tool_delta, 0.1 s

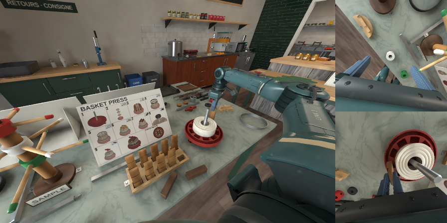R 276 363 566, 1 100 0, -66 0 -75, 11. L -501 276 -24, 1 100 0, 29 0 96, 110. Base. Camera 530, 0 57 82, 100 0 0

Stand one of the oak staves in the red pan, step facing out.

R499503502500500500489 L500500500
